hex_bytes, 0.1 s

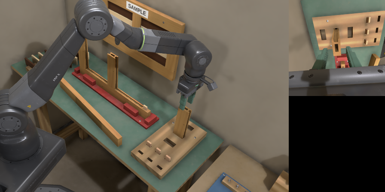R 223 761 826, 0 100 0, -68 0 -74, 44. Base. Camera 973, 5 66 75, 100 -8 0

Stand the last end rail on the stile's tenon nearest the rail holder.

7FF7FF87E8008008009AB800800800
